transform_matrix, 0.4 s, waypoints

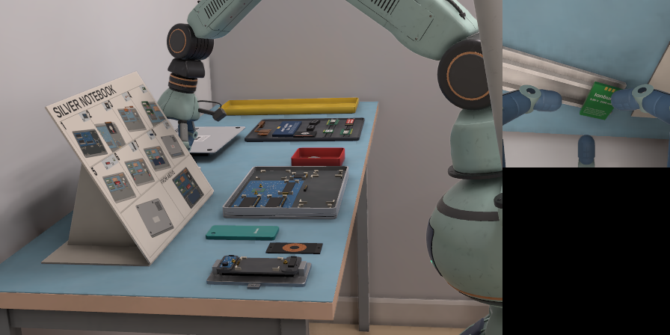R 612 -105 56, 24 7 -97, 25 96 14, 53, tips 0 -34 136, 30 17 136, -30 18 136. Base. Camera -124 1361 435, 34 -91 -24, -94 -34 -5
matrix: -0.938 0.246 0.244 0.612 0.271 0.960 0.074 -0.105 -0.216 0.136 -0.967 0.056; gripper: 0.053; thumb: 0.000 -0.034 0.136; index: 0.030 0.017 0.136; middle: -0.030 0.018 0.136
base: 0.000 0.000 0.000

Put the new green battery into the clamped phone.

matrix: -0.806 0.536 0.252 0.642 0.553 0.833 -0.004 -0.085 -0.212 0.136 -0.968 0.040; gripper: 0.055; thumb: 0.000 -0.035 0.136; index: 0.031 0.018 0.137; middle: -0.031 0.018 0.137
